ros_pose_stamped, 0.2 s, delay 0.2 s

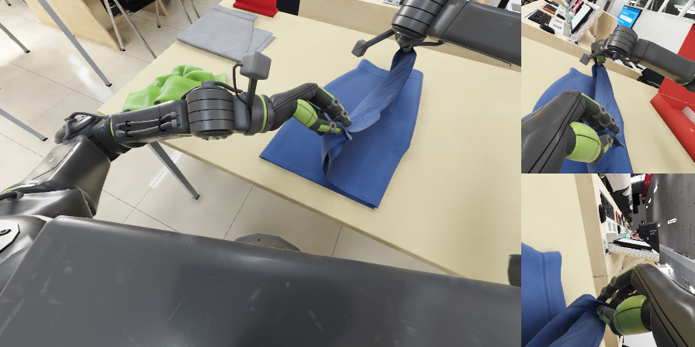R 669 -294 109, 25 -62 -74, 97 16 19, 0, tips 19 44 123, 25 59 126, 4 58 125, -13 53 122, -27 54 109. L 339 -95 145, -21 -89 -39, -97 24 -3, 0, tips 10 -47 121, 24 -55 125, 2 -60 127, -12 -50 122, -27 -52 109. Base. Head 9 63. Camera 85 9 428, 45 7 -89, 15 -99 0
right_pose: {position: {x: 0.6694, y: -0.2936, z: 0.1095}, orientation: {x: 0.628, y: 0.691, z: -0.157, w: 0.321}}
right_gripper: {position: 0.0000}
right_thumb: {thumb_x: 0.0193, thumb_y: 0.0443, thumb_z: 0.1227}
right_index: {index_x: 0.0254, index_y: 0.0590, index_z: 0.1258}
right_middle: {middle_x: 0.0040, middle_y: 0.0576, middle_z: 0.1250}
right_ring: {ring_x: -0.0129, ring_y: 0.0525, ring_z: 0.1219}
right_little: {little_x: -0.0274, little_y: 0.0536, little_z: 0.1093}
left_pose: {position: {x: 0.3389, y: -0.0952, z: 0.1448}, orientation: {x: 0.508, y: -0.662, z: 0.347, w: 0.428}}
left_gripper: {position: 0.0000}
left_thumb: {thumb_x: 0.0100, thumb_y: -0.0468, thumb_z: 0.1211}
left_index: {index_x: 0.0235, index_y: -0.0548, index_z: 0.1252}
left_middle: {middle_x: 0.0023, middle_y: -0.0598, middle_z: 0.1267}
left_ring: {ring_x: -0.0121, ring_y: -0.0504, ring_z: 0.1219}
left_little: {little_x: -0.0275, little_y: -0.0520, little_z: 0.1091}
base: {forward: 0.0000, left: 0.0000, turn_left: 0.000}
head: {pan: 0.149, tilt: 1.101}

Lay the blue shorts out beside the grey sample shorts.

right_pose: {position: {x: 0.6750, y: -0.2811, z: 0.1055}, orientation: {x: 0.612, y: 0.660, z: -0.252, w: 0.356}}
right_thumb: {thumb_x: 0.0200, thumb_y: 0.0747, thumb_z: 0.1055}
right_index: {index_x: 0.0199, index_y: 0.0377, index_z: 0.1164}
right_middle: {middle_x: 0.0046, middle_y: 0.0480, middle_z: 0.1203}
right_ring: {ring_x: -0.0129, ring_y: 0.0524, ring_z: 0.1218}
right_little: {little_x: -0.0273, little_y: 0.0536, little_z: 0.1093}
left_pose: {position: {x: 0.3449, y: -0.0750, z: 0.1269}, orientation: {x: 0.498, y: -0.654, z: 0.353, w: 0.447}}
left_thumb: {thumb_x: 0.0193, thumb_y: -0.0740, thumb_z: 0.1059}
left_index: {index_x: 0.0194, index_y: -0.0367, index_z: 0.1161}
left_middle: {middle_x: 0.0043, middle_y: -0.0454, middle_z: 0.1202}
left_ring: {ring_x: -0.0112, ring_y: -0.0450, ring_z: 0.1193}
base: {forward: 0.0001, left: 0.0001, turn_left: 0.000}
